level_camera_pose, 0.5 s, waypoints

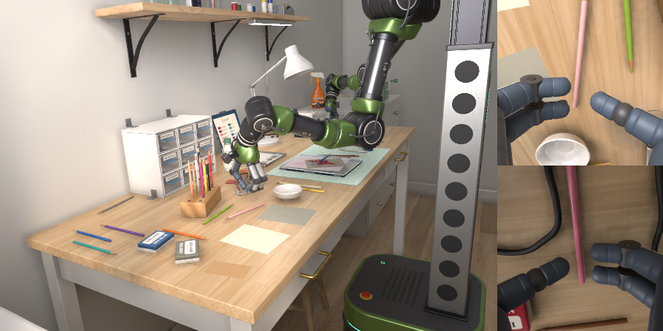R 423 427 2117, 5 100 7, 51 -9 86, 17, tips 0 -18 129, 12 17 130, -12 17 130. L -25 386 1060, 0 100 0, -65 0 76, 17, tips 0 18 129, 12 -16 130, -12 -16 130. Base. Camera 1188, -2 28 96, 100 6 0
R606607779505600507551491586017t500500500i500500500m500500500 L494597515500600500435500576017t500500500i500500500m500500500 B500500500

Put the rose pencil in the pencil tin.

R606611779504600507551491586018 Lt500500499i500501499m500501499
